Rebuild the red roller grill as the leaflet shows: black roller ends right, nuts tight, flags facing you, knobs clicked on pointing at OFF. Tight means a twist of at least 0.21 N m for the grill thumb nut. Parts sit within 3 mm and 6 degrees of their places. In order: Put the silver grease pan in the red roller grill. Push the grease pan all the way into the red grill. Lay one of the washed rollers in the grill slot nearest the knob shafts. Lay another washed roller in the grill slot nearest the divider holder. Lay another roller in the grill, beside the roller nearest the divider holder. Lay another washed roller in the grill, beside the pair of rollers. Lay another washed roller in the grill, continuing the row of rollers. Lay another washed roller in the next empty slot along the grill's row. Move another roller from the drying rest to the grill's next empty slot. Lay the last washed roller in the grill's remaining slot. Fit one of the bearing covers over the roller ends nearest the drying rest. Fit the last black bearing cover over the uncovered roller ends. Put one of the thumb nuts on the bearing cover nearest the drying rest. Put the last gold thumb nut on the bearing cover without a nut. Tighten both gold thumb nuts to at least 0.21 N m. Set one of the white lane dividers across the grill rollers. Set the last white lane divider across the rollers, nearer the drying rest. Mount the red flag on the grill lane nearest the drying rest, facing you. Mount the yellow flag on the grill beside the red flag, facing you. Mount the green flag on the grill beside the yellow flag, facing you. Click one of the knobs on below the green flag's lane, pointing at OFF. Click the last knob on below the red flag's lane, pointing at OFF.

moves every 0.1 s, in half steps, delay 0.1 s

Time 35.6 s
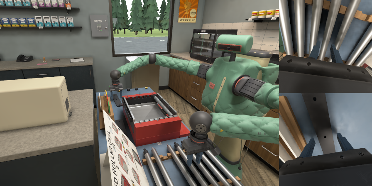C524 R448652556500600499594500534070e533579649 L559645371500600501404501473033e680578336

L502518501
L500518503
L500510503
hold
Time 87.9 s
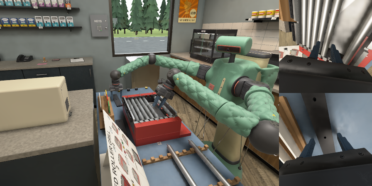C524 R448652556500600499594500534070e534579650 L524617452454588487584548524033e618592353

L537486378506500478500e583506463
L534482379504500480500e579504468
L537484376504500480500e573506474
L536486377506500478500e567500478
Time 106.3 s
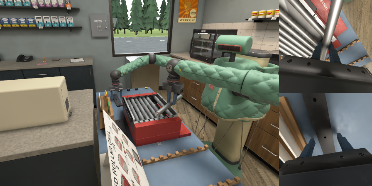C524 R448652557500600499594500534070e533579650 L544607447501600500581499442024e631552355

L465504573500432503500e429470554
L467510572500432500500e429474557
L468514567500438500500e431480554
L471520560502446501500e438488550
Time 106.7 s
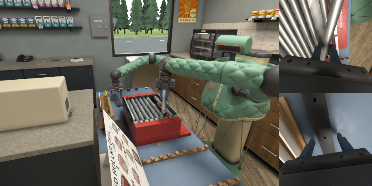C524 R448652557500600499594500534070e533579650 L536609463500600500599500490024e617544367

L479530545502456501500
L486536531502468501500
L494536516502482501500
L499532504500494500500
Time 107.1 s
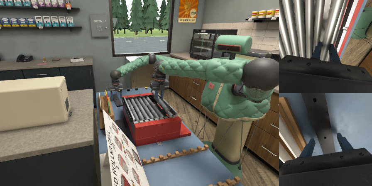C524 R447652557500600499594500534070e533579650 L531616474500600500597500524024e607541375

L503518500
L503504500
hold
hold
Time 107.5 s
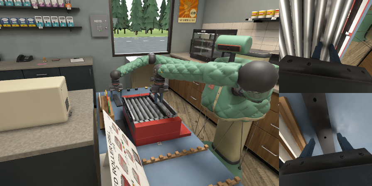C524 R447652557500600499594500534070e533579650 L530621475500600500596500527024e605543376

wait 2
L503498497
L504498495
L504496495
hold
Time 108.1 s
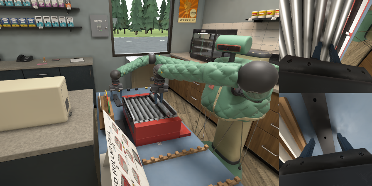C524 R447652557500600499594500534070e533579650 L530622475500600500596500527024e605544375

hold
L501502498
L501508498499498502500
L501510498
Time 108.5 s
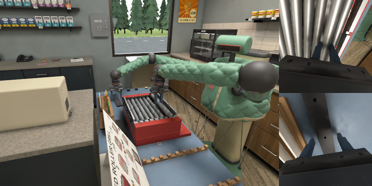C524 R448652557500600499594500534070e533579650 L530622475500600500596500527024e606544375

L501508498
L503504500
hold
hold
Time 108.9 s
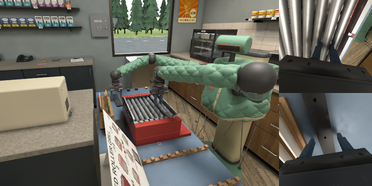C524 R447652557500600499594500534070e533579650 L530624475500600499596500528024e605545375

L503496497
L503498497500500500510
L501498498500500500505
L503496500
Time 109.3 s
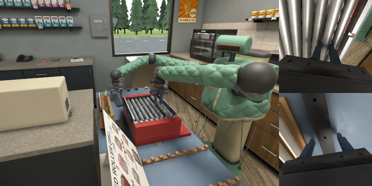C524 R448652557500600499594500534070e533579650 L530625474500600499596500528024e605545375

hold
hold
hold
hold
